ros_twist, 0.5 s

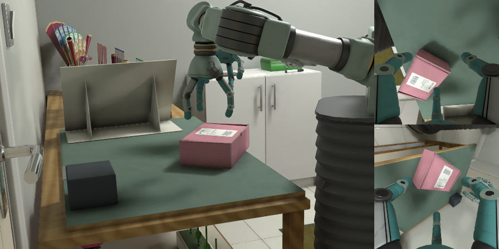R 534 -169 219, -11 59 -80, 6 81 58, 108, tips 0 -62 147, 53 31 146, -53 31 146. L 512 139 186, 3 0 -100, 49 87 1, 108, tips 0 62 146, 53 -31 147, -54 -31 147. Base. Camera 151 1325 439, 32 -92 -23, -95 -32 -4

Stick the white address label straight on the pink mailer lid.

right_twist: {linear: {x: -0.023, y: 0.068, z: -0.166}, angular: {x: 0.16, y: -0.33, z: -0.05}}
right_gripper: {position: 0.091}
right_thumb: {thumb_x: 0.000, thumb_y: 0.012, thumb_z: 0.000}
right_index: {index_x: -0.017, index_y: -0.010, index_z: -0.001}
right_middle: {middle_x: 0.017, middle_y: -0.011, middle_z: -0.001}
left_twist: {linear: {x: 0.016, y: -0.045, z: -0.084}, angular: {x: -0.90, y: 0.19, z: 0.53}}
left_gripper: {position: 0.091}
left_thumb: {thumb_x: 0.000, thumb_y: -0.013, thumb_z: 0.001}
left_index: {index_x: -0.018, index_y: 0.010, index_z: 0.000}
left_middle: {middle_x: 0.017, middle_y: 0.009, middle_z: 0.000}
cmd_vel: {linear: {x: 0.000, y: 0.000}, angular: {z: 0.000}}
